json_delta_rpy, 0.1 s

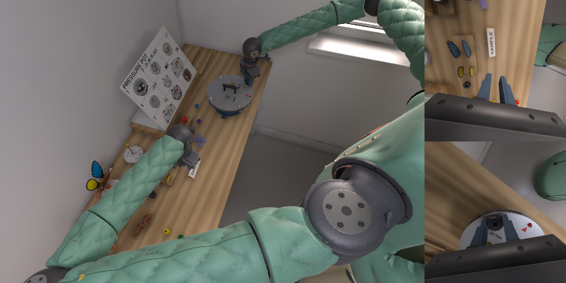R 756 -192 117, 0 0 -100, -99 17 0, 30. L 538 328 180, 0 0 -100, -95 -31 0, 18. Base. Camera 126 475 1073, 42 -28 -86, -61 -79 -4

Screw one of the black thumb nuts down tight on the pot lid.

{"right": {"grip": 0.40}}
